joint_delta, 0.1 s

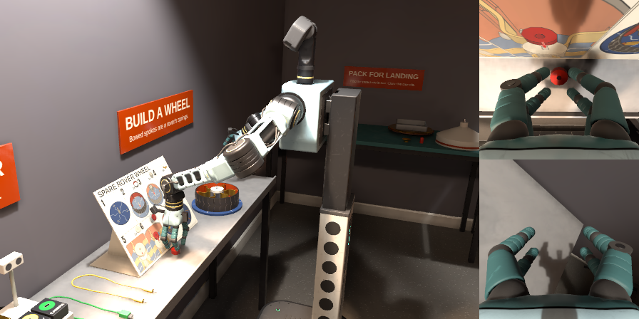R joints 35 76 -66 131 18 -62 123, 465 -290 167, 66 -10 -74, 44 -75 49, 69, tips 19 -43 131, 19 43 131, -19 43 131, -19 -43 131. L joints 15 74 -44 96 70 -65 109, 380 430 40, 0 0 -100, 0 -100 0, 26, tips 18 21 132, 19 -21 131, -19 -21 131, -19 21 131. Torso joints 797. Base. Camera -266 1591 762, 32 -90 -30, -94 -34 2

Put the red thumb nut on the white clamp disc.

R500500500500500500500501t500500500i500499500m500500500r500500500 L495469490466478518492489t500494500i500505500m500505500r500495500 B500500500
